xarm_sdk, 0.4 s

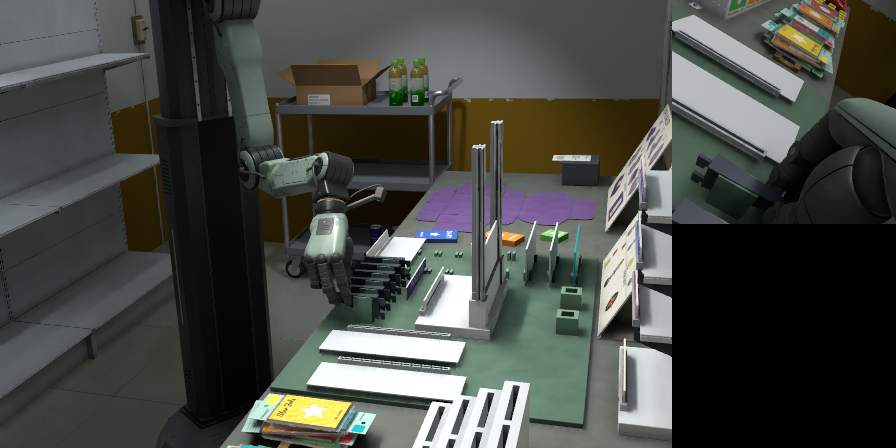R 627 -99 64, 11 8 -99, 59 -81 0, 0, tips 19 45 149, 31 65 151, 8 64 151, -13 48 79. Base. Camera 1916 -995 705, -79 54 -30, 58 81 -5
arm.set_servo_cartesian([626.8, -99.4, 63.7, -180.0, -8.0, 36.1])
arm.set_gripper_position(0)
arm.move_thumb(19.3, 45.3, 149.3)
arm.move_index(30.8, 64.6, 151.1)
arm.move_middle(8.3, 64.3, 150.6)
arm.move_ring(-13.5, 48.4, 79.3)
base.move(0.0, 0.0, 0.0)

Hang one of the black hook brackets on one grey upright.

arm.set_servo_cartesian([626.8, -99.3, 80.8, -180.0, -8.0, 36.1])
arm.move_thumb(21.4, 61.4, 143.4)
arm.move_index(28.8, 55.1, 147.3)
arm.move_middle(7.2, 56.8, 146.8)
arm.move_ring(-13.5, 48.5, 73.2)
